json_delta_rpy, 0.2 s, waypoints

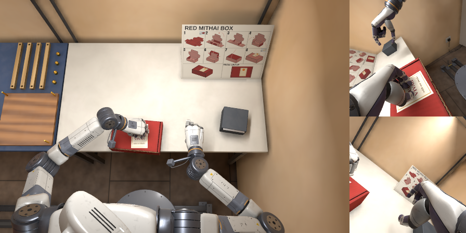R 456 -248 963, 50 3 -87, 86 7 50, 34, tips 15 13 124, 15 80 125, 7 44 74, -10 40 66, -22 39 60. L 437 -20 887, -6 -1 -100, -4 100 -1, 14, tips 15 -31 124, 21 -61 125, 4 -60 125, -12 -62 122, -28 -63 109. Base. Camera 134 -192 2188, 29 1 -96, 2 -100 0

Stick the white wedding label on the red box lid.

{"right": {"position": {"x": 1.5, "y": -0.1, "z": -0.8}, "rotation": {"roll": 0.0, "pitch": 0.1, "yaw": 0.0}, "thumb": {"thumb_x": -0.7, "thumb_y": 0.3, "thumb_z": 0.0}, "index": {"index_x": 0.5, "index_y": 0.3, "index_z": 0.0}, "middle": {"middle_x": 0.0, "middle_y": 0.0, "middle_z": -0.1}, "ring": {"ring_x": 0.0, "ring_y": 0.0, "ring_z": -0.1}, "little": {"little_x": 0.1, "little_y": 0.0, "little_z": 0.1}}, "left": {"position": {"x": 3.5, "y": 2.4, "z": -6.1}, "rotation": {"roll": 0.5, "pitch": 0.2, "yaw": 0.1}, "grip": 0.18, "thumb": {"thumb_x": -0.4, "thumb_y": -1.1, "thumb_z": 0.0}, "index": {"index_x": 0.0, "index_y": -0.2, "index_z": 0.1}, "middle": {"middle_x": -1.0, "middle_y": -9.1, "middle_z": 4.0}, "ring": {"ring_x": 0.0, "ring_y": -0.4, "ring_z": 0.0}, "little": {"little_x": 0.1, "little_y": 0.0, "little_z": 0.0}}, "base": {"forward": 0.0, "left": 0.1, "turn_left": 0.0}}
